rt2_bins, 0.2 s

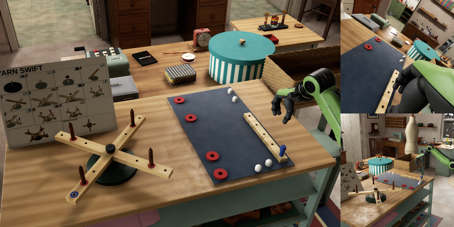R 584 -223 194, 0 4 -100, 96 -29 -1, 34, tips 15 22 125, 23 71 125, 6 72 125, -10 41 66. Base. Camera -19 645 947, 66 -45 -60, -56 -83 1

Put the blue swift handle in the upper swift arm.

0 122 126 119 128 128 128 165 128 128 128 128 128 128 128 128 128 128 128 128 128 128 128
